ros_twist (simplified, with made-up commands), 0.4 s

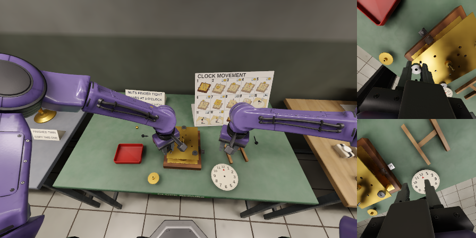R 427 -206 142, 0 0 -100, -34 -94 0, 38. L 435 46 123, 0 0 -100, 56 -83 0, 23. Base. Head 0 50. Camera 127 -2 696, 64 0 -77, 0 -100 0

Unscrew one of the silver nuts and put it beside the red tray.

right_twist: {linear: {x: 0.012, y: 0.203, z: -0.025}, angular: {x: 0.01, y: 0.01, z: -0.59}}
right_gripper: {position: 0.038}
left_twist: {linear: {x: -0.091, y: 0.196, z: -0.081}, angular: {x: 0.00, y: 0.01, z: -0.82}}
left_gripper: {position: 0.000}
cmd_vel: {linear: {x: 0.000, y: 0.000}, angular: {z: 0.000}}
head: {pan: 0.00, tilt: 0.00}
